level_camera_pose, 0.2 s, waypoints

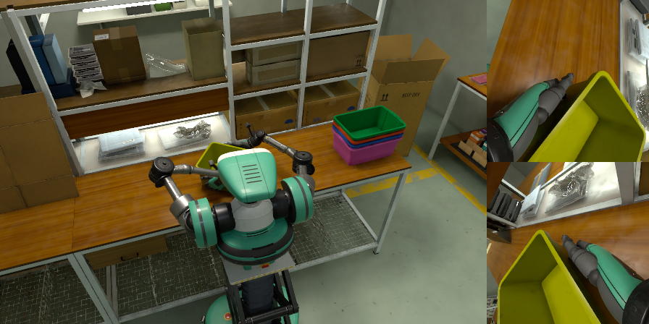R -117 1299 1562, -68 30 -67, -49 49 72, 0, tips 65 95 80, 24 82 105, 4 91 114, -13 78 105, -32 68 91. L -184 1300 1407, -2 39 92, 68 -67 30, 0, tips 64 -96 80, 23 -80 105, 5 -87 110, -14 -79 107, -32 -68 91. Base. Camera 1401, -2 65 76, 100 3 0
R471825641432530433451549572000t500500500i500500500m500500500r500500500l500500500 L454825602498539592568433530000t500500500i500500500m500500500r500500500l500500500 B500500500

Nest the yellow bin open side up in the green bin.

R469830638434530430448549570000i500498500m500489500l500499499 L455829602495537593568433530000i500501500m500509501r500501501l501501499
